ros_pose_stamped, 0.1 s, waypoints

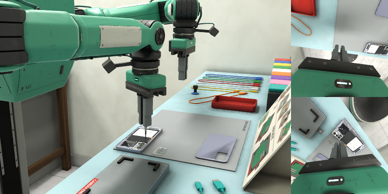R 510 -87 71, 0 0 -100, -83 56 0, 8. L 521 198 132, -1 0 -100, -1 -100 0, 8. Base. Camera 807 -786 337, -38 89 -26, 92 39 0
right_pose: {position: {x: 0.5102, y: -0.0867, z: 0.0710}, orientation: {x: 0.472, y: -0.882, z: 0.001, w: 0.001}}
right_gripper: {position: 0.0084}
left_pose: {position: {x: 0.5206, y: 0.1984, z: 0.1317}, orientation: {x: -1.000, y: 0.006, z: 0.003, w: 0.001}}
left_gripper: {position: 0.0083}
base: {forward: 0.0000, left: 0.0000, turn_left: 0.000}

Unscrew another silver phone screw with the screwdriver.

right_pose: {position: {x: 0.5106, y: -0.0851, z: 0.0710}, orientation: {x: 0.006, y: -1.000, z: -0.001, w: 0.001}}
right_gripper: {position: 0.0000}
left_pose: {position: {x: 0.5208, y: 0.1983, z: 0.1312}, orientation: {x: -1.000, y: 0.006, z: 0.002, w: -0.001}}
left_gripper: {position: 0.0092}
base: {forward: 0.0000, left: 0.0003, turn_left: 0.000}
